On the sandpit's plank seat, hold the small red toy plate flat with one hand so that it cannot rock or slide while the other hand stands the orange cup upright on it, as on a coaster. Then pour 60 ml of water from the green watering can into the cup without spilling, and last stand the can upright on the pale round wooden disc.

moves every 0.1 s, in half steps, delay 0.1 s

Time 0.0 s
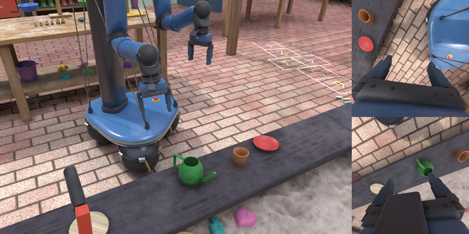C532 R482642479510599494596492528094e437590552 L529621563500600494423504563094e486588628

hold
R513488501502508497500 L513494494496496500500
R534472503505522489500 L536484485489488498500
R557454504508536484500 L558474476482480498500
R575438506513546480497 L577468469477476499496
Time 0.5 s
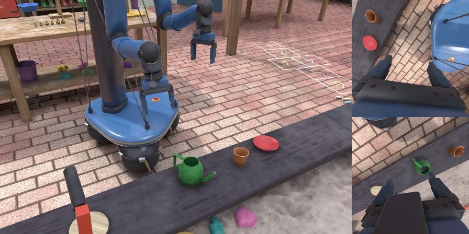C532 R487638480515599495598486516094e437590551 L534619561501599488419508558094e487588627

R588428507518552476500 L590462463474472500500
R594424509522556474500 L598456459471468500500
R597420508525558473500 L601454458468468501500
R597420505527558472500 L603454459467468503496
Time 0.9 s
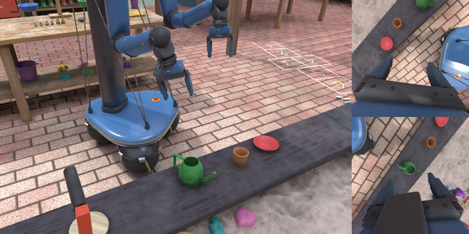C532 R504624481529596499594471480091e441591543 L552611553505596472410516539090e497585622

R597418505531556475500 L603452459466470504500
R597418508532556476497 L603452459467470507500
R597418508535554475500 L603452459466470509500
R596418507540552476500 L603452459465472510497
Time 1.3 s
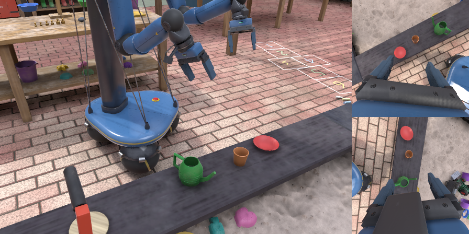C532 R525606483547588503569465436091e450590534 L575601544510586451403519513086e509579618

R593420508541548477496 L597454460466476512500
R587424506540544478500 L590458463469478511500
R578434505538540482500 L578462467472480510500
R566442505531534485500 L567466474476484508500
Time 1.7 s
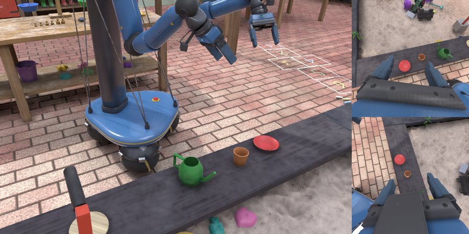C532 R546589484563577507535480408087e460587526 L596591536514573433401510490083e523571615

R552454505526524489500 L552474479481488507500
R540464504521518490500 L540480483484490506500
R525476502514512493500 L525486487490494505500
hold
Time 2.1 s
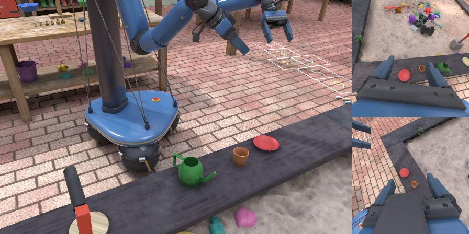C532 R558578485572569509514498401087e467585521 L609585531517563424402501479083e530564614

hold
hold
hold
hold
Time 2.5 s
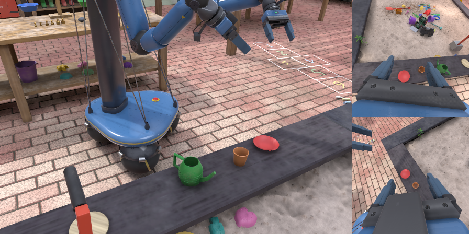C532 R559577485573568509512501401087e467585521 L610584530517562423402500478083e531563613

R500502500 L500504500
R500508500e500510500 L500510500e500512500
R500516500e500518500 L500516500e500520500
R500522500e500524500 L500522500e500526500
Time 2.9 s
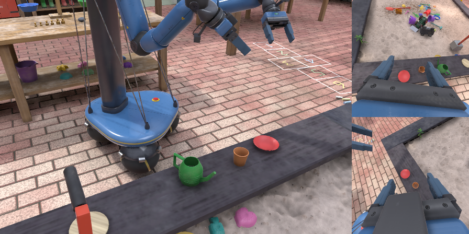C532 R559578485573568509512501401087e467585521 L610586530517562423402500478083e531564613

R500528500e500528500 L500526500e500530500
R500534500e500536500 L499534502e500538500
R500540500e500540500 L500540500e499542502
R500544500e499542502 L500546500e499544502
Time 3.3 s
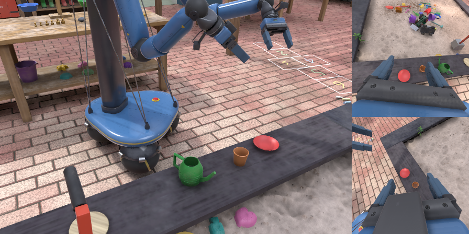C532 R559586485573568509512501401087e467592521 L610593531517562423402500478083e531571614

R500550500e495544504 L500550500e497544501
R500550500e495544504 L500550500e497544501
R500546500e498542503 L500544500e499542502
R497540501e499540502 L500538500e500542500
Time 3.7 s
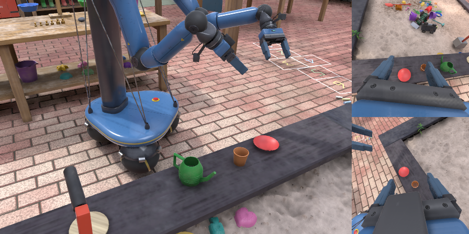C532 R559595485573568509512500401087e467602522 L610603530517562423402500478083e531580614

R497538501e500540500 L500538500e500542500
R500538500e500540500 L500538500e500542500
R500540500e500540500 L500540500e499542502
R500538500e500540500 L500538500e500542500
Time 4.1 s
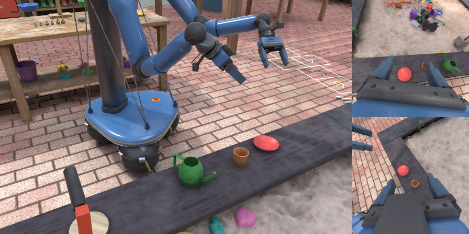C532 R559605485573568509512501401087e467611522 L610613530517562423402500478083e531589614

R500540500e500542500 L499540502e499542502
R500542500e499542502 L500542500e499542502
R500542500e500542500 L500540500e500542500
R500542500e500542500 L500540500e500542500
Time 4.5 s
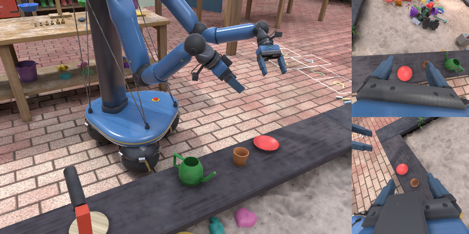C532 R559615485573568509512501401087e467620522 L610623530517562423402500478083e531599614

R500540500e500542500 L500540500e500542500
R499542502e499542502 L500542500e497544501
R500540500e500542500 L500540500e497544501
R500538500e501542498 L500540500e500544500
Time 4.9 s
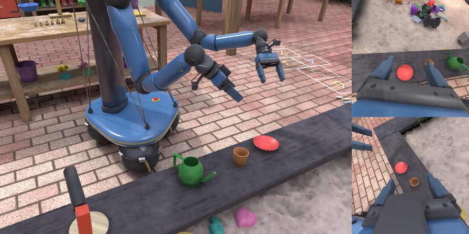C532 R559624485573568509512501401087e467629522 L610632530517562423402500478083e531608614

R500540500e500542500 L500542500e500544500
R500544500e499542502 L500544500e497544501
R500542500e499542502 L499542502e497542501
R500538500e500540500 L500538500e499542502
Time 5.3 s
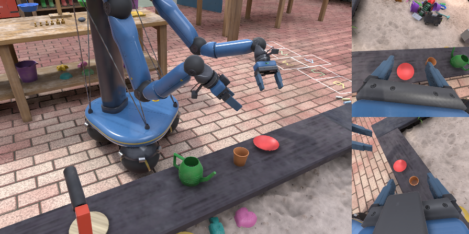C532 R559634485573568509512501401087e467639522 L610641530517562423402500478083e531617614

R500540500e500542500 L500540500e500542500
R500540500e500542500 L500540500e500542500
R499542502e499542502 L500540500e497542501
R499542502e499542502 L500540500e497542501
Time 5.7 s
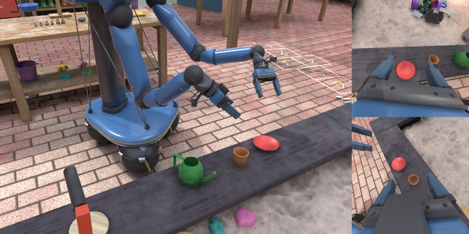C532 R559642485573568509512501401087e467648522 L610649530517562423402500478083e531627614

R500542500e499542502 L500542500e497542501
R500538500e501540498 L500540500e500542500
R498540499e500542500 L500540500e500542500
R500540500e500542500 L500540500e500542500
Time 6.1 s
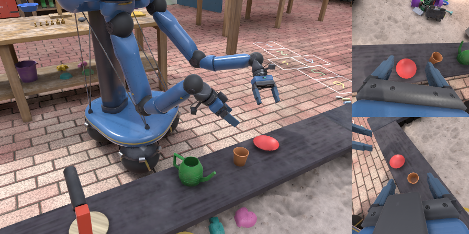C532 R559651485573568509512501401087e467657522 L610658530517562423402500478083e531636614

R500542500e500542500 L500540500e497542501
R500540500e500542500 L500540500e497542501
R500542500e499542502 L500542500e497542501
R500540500e500540500 L500540500e497542501
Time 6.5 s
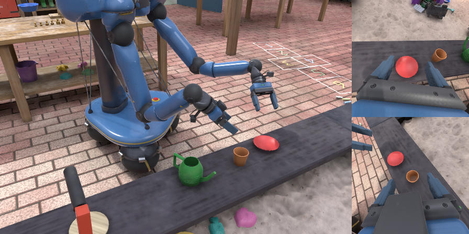C532 R559660485573568509512501401087e467667522 L610667530517562423402500478083e531645614

R500540500e500540500 L500540500e497542501
R500538500e500540500 L500540500e500542500
R500538500e500540500 L500538500e500542500
R500534500e503540499 L500534500e500542500
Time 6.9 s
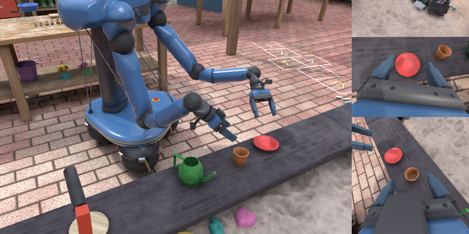C532 R559669485573568509512501401087e467676522 L610677530517562423402500478083e531654614

R500528500e505538496 L500528500e500540500
R500520500e504528498 L500520500e500530500
R500514500e500518500 L500514500e500518500
R500508500e499508502 L500510500e497510501
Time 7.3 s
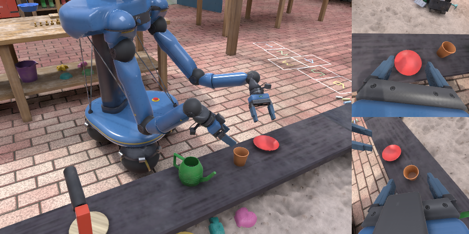C532 R559676485573568509512501401087e468684521 L610683530517562423402500478083e531662613

hold
hold
hold
L501522491
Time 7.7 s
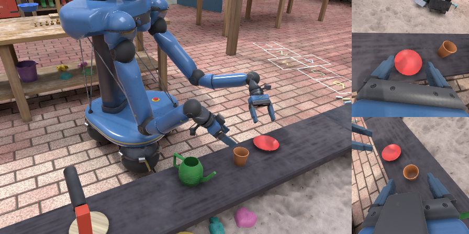C532 R559677485573568509512501401087e468685521 L610684530517562423402500478083e531663613

L504546483
L504562476500498500500
L506568473
L505562474
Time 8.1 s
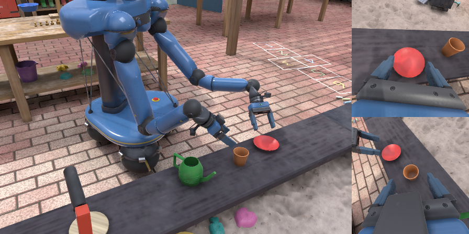C532 R559677485573568509512501401087e468685521 L611695526517562423403500478083e531662612

L504550479
L503538485
L502526494
L500516500
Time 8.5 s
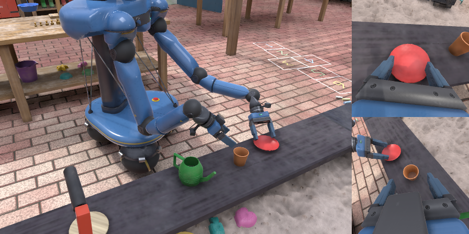C532 R559677485573568509512501401087e468685521 L612705522518562423403500478083e534659609

L499510502500500500497
L499510502502500501497
R500502500 L499510502502500501497
hold
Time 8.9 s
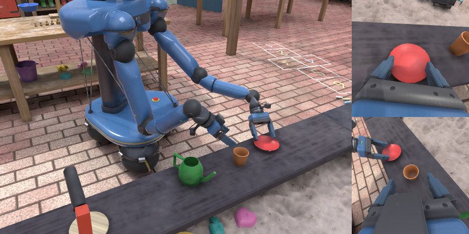C532 R559677485573568509512500401087e467685521 L612705522518561423403500478083e534658609

L499510502503500499497
hold
L497510501
hold
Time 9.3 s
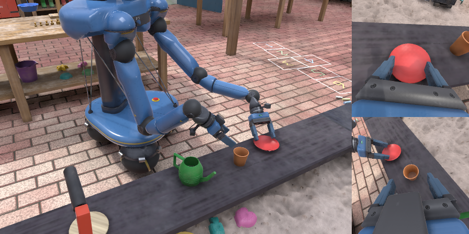C532 R559677485573568509512501401087e467685521 L612705522518561423403501477080e534658609

hold
hold
hold
hold
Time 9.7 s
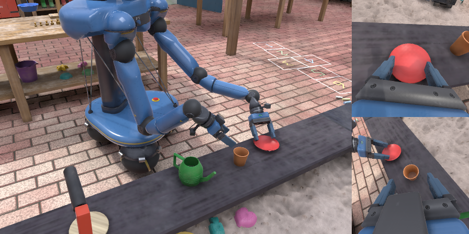C532 R559677485573568509512500401087e467685521 L612705522519561423403501477080e534658609

hold
R516520501
R534540503
R546554506
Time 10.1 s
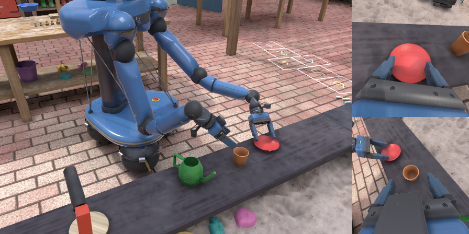C532 R562680486573568509512501401087e467685521 L612705522519561423403501477080e534658608

R548556507
R543550507497500501500
R534540503
R519524503
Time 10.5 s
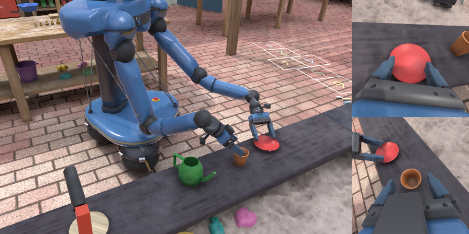C532 R571691487572569509512500401087e469685523 L612705522519561423403501477080e534658609

hold
R500500500
hold
R502502501
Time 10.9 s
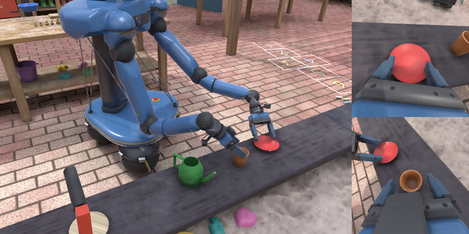C532 R573693487572568508512499401087e470684523 L612705522519561423403501477080e534658608

R508516503
R517530504
R518532505
R514524504
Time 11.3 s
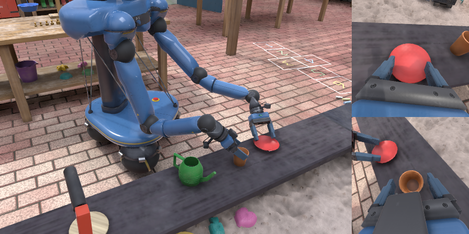C532 R575697488572568509512500401087e470684524 L612705522519561423403501477080e534658608

R508514503
hold
hold
R500500500500500500495
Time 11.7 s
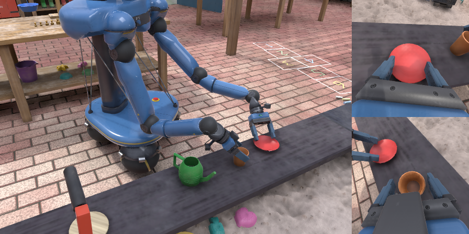C532 R577699488572568508512499401087e470684524 L612705522519561423403501477080e534658608

hold
hold
R500502500500502500495
hold
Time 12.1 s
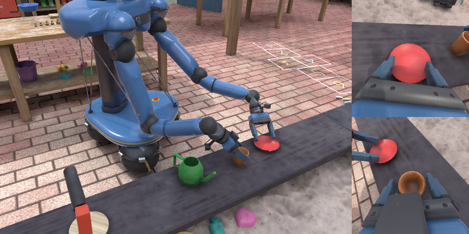C532 R577699488572568508512499401082e470684524 L612705522519561423403501477080e534658608

R500500500500500500495
hold
R500500500500500500495
R500502500
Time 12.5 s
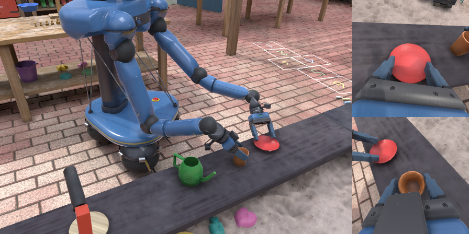C532 R577699488573568508512499401067e470685524 L612705522519561423403501477080e534658608

R500502500500500500495
hold
R500502500500500500495
hold
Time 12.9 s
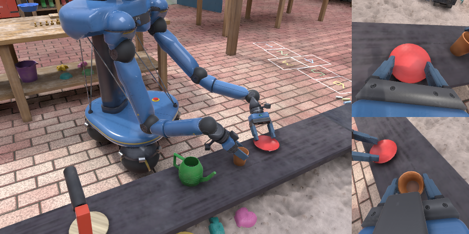C532 R577699488573568508512499401065e470685524 L612705522519561423403501477080e534658608

hold
hold
hold
R501484498
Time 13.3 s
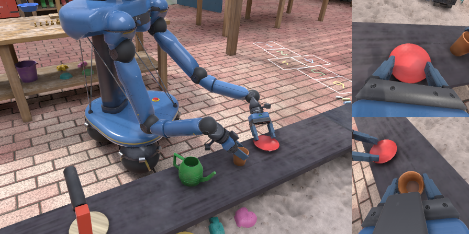C532 R577699488573568508511499401065e470685524 L612705522519561423403501477080e534658608

R503468502
R518460512500496500500
R538464527502492501500
R559478541502490501500
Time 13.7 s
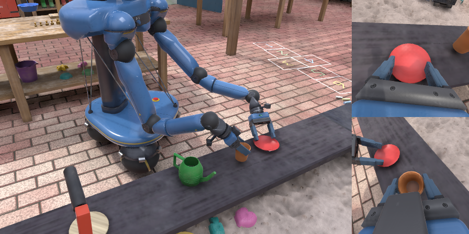C532 R579693490573568509513499401065e472684523 L612705522519561423403501477080e534658608

R573492552500488500500
R580498557500486500500
R580500557500486500500
R577500554500486500500
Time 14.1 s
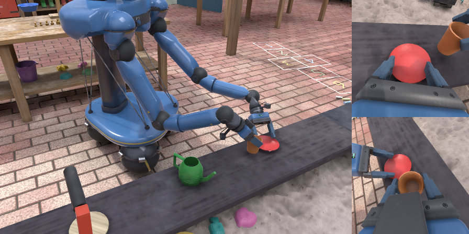C532 R596691502571569517523500403065e484678523 L612705522519561423403501477080e534658608

R572500551500488500500
R562502547501490498500
R551506543501494498500
R539508535498496499500
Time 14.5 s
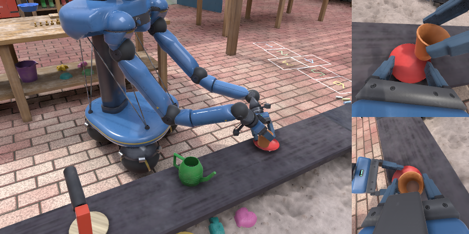C532 R609691512569568522531500405065e495671524 L612705522519561423403501477080e534658608

R526508529
R512506518500500500500
R504504505
hold
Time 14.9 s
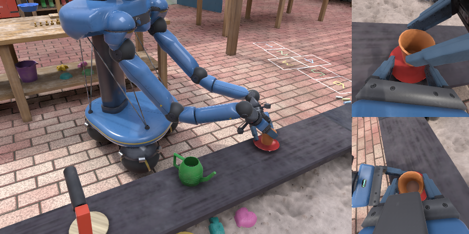C532 R615692518569568523532499405065e499669526 L612705522519561423403501477080e534658608

hold
R500510500
R500520500
R500524500
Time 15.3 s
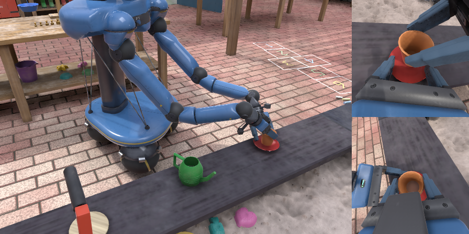C532 R615693518569568523532499405065e499669526 L612705522519561423403501477080e534658608

R498522499
R498518499
R501514498500500500511
hold
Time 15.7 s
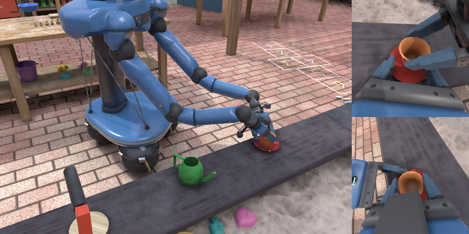C532 R615698518569568523532499405065e499670526 L612705522519561423403501477080e534658608

R500502500
hold
hold
hold
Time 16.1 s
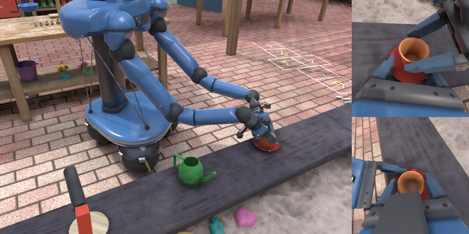C532 R615698518569568523532499405076e498670526 L612705522519561423403501477080e534658608

hold
hold
R486478496
R470452490
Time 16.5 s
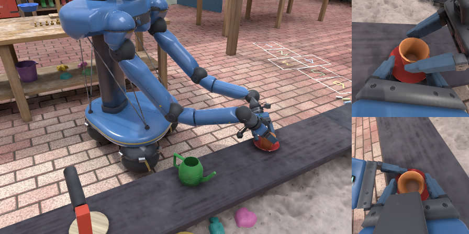C532 R615698518569568523532499405076e499670526 L612705522519561423403501477080e534658608

R449440479498506503500
R427442469492512509495 L496506502
R404464461486520515500 L495486511
R387488453479528517500 L492460523
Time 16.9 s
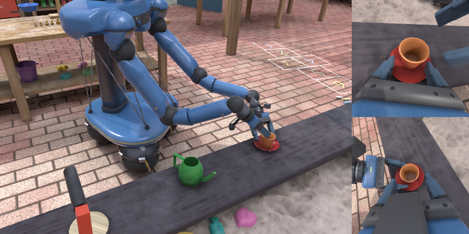C532 R604687514568571518528497404076e493674526 L612705522519561423403501477080e534658609

R379500448475532520500 L487438542
R376502446474534519500 L478434560502498501500
R376502446473536516495 L470448564503494502500
R376500446472536513500 L465462558503492502500
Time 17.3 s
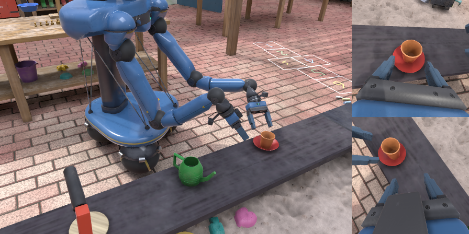C532 R578685503560580490507483402071e480682530 L609694531519562424403501477080e529666614

R374500447471536512495 L468472546503492502500
R374500447470536509500 L475480534503494502500
R374498447468534505495 L485490519
R376496448466534504500 L496498507500500500500
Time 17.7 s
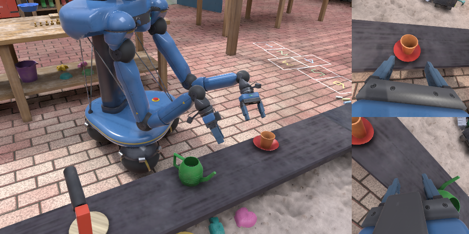C532 R548685490545577456481460411056e464688535 L602687542522564427404500471080e522673620

R382494450467532503495 L500500500
R387494453469530499500
R400496459472526499495
R417496466475520498500
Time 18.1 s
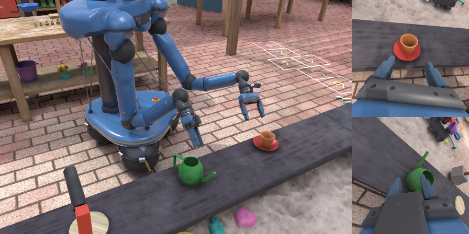C532 R523684480532564430462441429046e444691541 L602687542522564427404500471080e521674620

R438496474479516499495
R453496481485512497500
R473498490491506499497
hold
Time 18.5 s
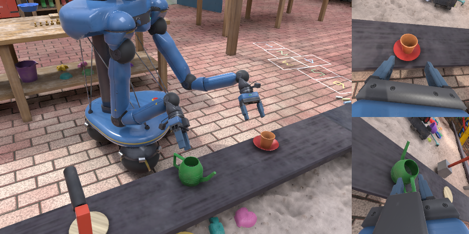C532 R510683475525554419454433441038e430690546 L602687542522564427404500471080e521674620

hold
hold
R492512490500502500500
R484524480
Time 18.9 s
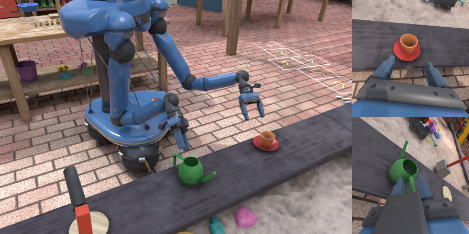C532 R510683474525553419454433442038e429690547 L602687542522564427404500471080e521674620

R482530476500502500500
R481528478
R483526482
R490518486
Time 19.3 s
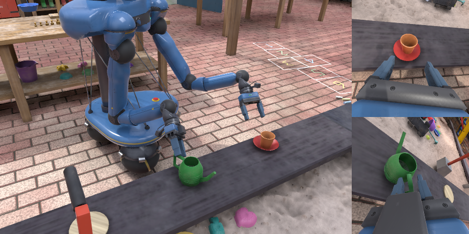C532 R505689469524553419454433443038e426689550 L602687542522564427404500471080e521674620

R494510494
hold
hold
R500498500500500500462
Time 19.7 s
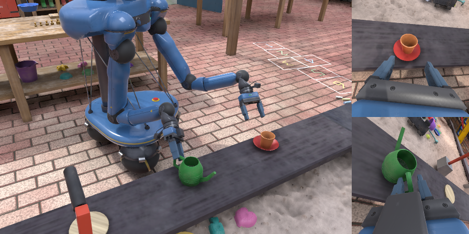C532 R504691468524553419454433443038e425688551 L602687542522564427404500471080e521674620

hold
hold
R500500500
hold
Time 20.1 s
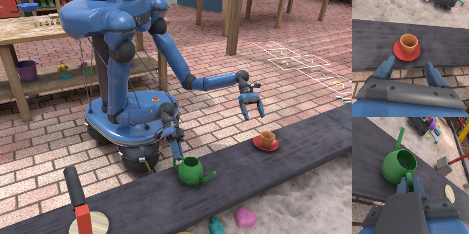C532 R504691468524553419454433443017e425688551 L602687542522564427404500471080e521674620

hold
hold
hold
R500492500
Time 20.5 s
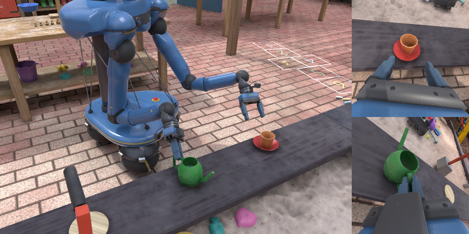C532 R504691468524553419454432443014e425688551 L602687542522564427404500471080e521674620

R500484500
R501474498
R500470500
R500472500
